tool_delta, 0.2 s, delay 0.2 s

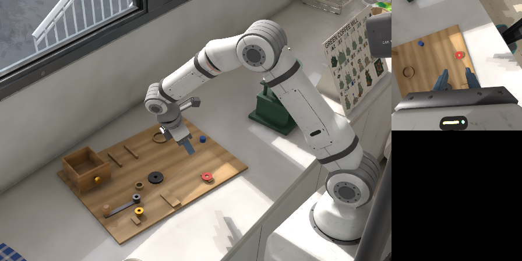R -8 1061 1217, 36 92 18, 43 0 -90, 42. Base. Camera 1233, 1 64 77, 100 -2 0

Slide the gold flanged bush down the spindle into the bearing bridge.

R401531490501506499500 B500500500
